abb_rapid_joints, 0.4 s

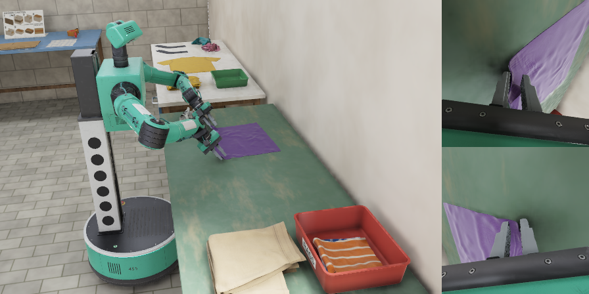R joints 95 73 -118 135 -143 60 155, 499 -312 27, 59 3 -81, -78 -25 -58, 16. L joints 60 43 -81 131 32 -66 157, 499 49 31, 54 -43 -72, 70 -24 67, 18. Torso joints 548. Base. Camera 287 -2092 968, 10 89 -45, 99 -13 -3
T_ROB_R: MoveAbsJ [94.9,73.0,-117.8,135.3,-142.9,59.5,154.7], vmax, fine, tool0;
T_ROB_R: g_MoveTo 15.8;
T_ROB_L: MoveAbsJ [60.1,42.6,-81.2,131.2,32.0,-66.0,157.1], vmax, fine, tool0;
T_ROB_L: g_MoveTo 17.7;
Set_torso [547.9];
Set_base [0.0,0.0,0.0];

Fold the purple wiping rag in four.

T_ROB_R: MoveAbsJ [96.4,72.7,-117.4,135.3,-134.8,61.9,150.8], vmax, fine, tool0;
T_ROB_R: g_MoveTo 19.8;
T_ROB_L: MoveAbsJ [63.9,37.1,-81.9,129.4,42.6,-77.1,156.6], vmax, fine, tool0;
Set_base [0.0,0.1,0.0];
